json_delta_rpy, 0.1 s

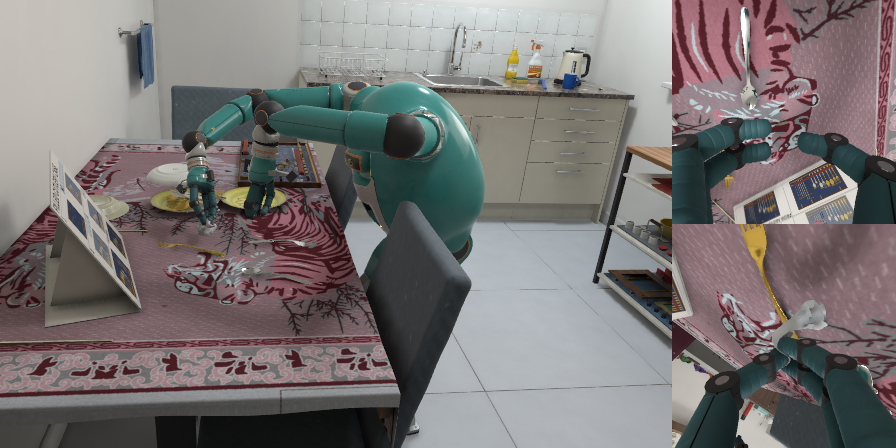R 607 46 78, -3 67 -74, -68 -55 -48, 0, tips 0 -5 146, 12 2 147, -12 3 148. L 516 309 184, 14 2 -99, 51 86 9, 21, tips 0 20 130, 12 -18 130, -12 -18 130. Base. Camera 744 1532 690, -30 -87 -38, -95 31 6

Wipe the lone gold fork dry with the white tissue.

{"right": {"position": {"x": 16.3, "y": 0.0, "z": -11.1}, "rotation": {"roll": -1.1, "pitch": -1.8, "yaw": 0.3}, "thumb": {"thumb_x": 0.0, "thumb_y": 3.7, "thumb_z": -2.6}, "index": {"index_x": 0.0, "index_y": -2.6, "index_z": -1.6}, "middle": {"middle_x": 0.0, "middle_y": -1.9, "middle_z": -1.0}}}
